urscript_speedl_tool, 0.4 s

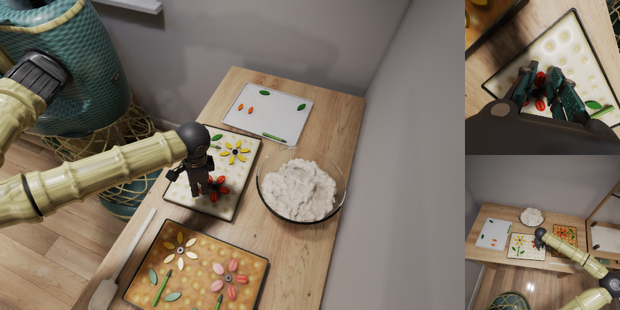R -133 739 384, -8 100 -3, -28 0 96, 27. Camera 802, -3 83 56, 100 4 0

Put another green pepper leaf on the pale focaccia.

speedl(in_tool([-0.161, 0.170, -0.047, 0.03, 0.00, -0.43]), a=5)
rq_move(194)
